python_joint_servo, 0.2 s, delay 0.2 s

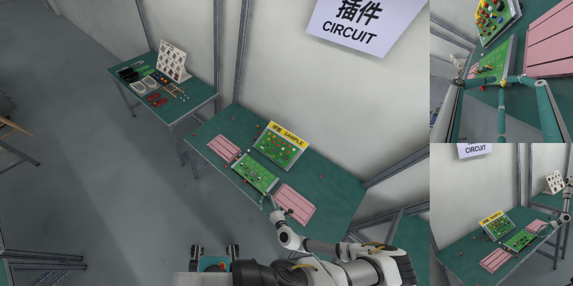R joints 51 81 -120 116 -65 -51 -42, 449 -322 795, 89 13 -43, -43 -7 -90, 27, tips 0 -21 199, 17 10 200, -17 10 199. Torso joints 365. Base. Camera 72 -10 1881, 59 1 -81, 0 -100 -1
arm.servo_j([0.887, 1.413, -2.089, 2.021, -1.130, -0.889, -0.733])
arm.gripper.move(0.027)
arm.move_thumb(0.000, -0.021, 0.199)
arm.move_index(0.017, 0.010, 0.200)
arm.move_middle(-0.017, 0.010, 0.199)
torso.move(0.365)
base.move(0.000, 0.000, 0.000)

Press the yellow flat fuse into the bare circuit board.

arm.servo_j([0.890, 1.402, -2.081, 2.010, -1.118, -0.880, -0.735])
arm.gripper.move(0.028)
arm.move_thumb(0.000, -0.020, 0.199)
arm.move_index(0.018, 0.010, 0.199)
arm.move_middle(-0.016, 0.010, 0.199)
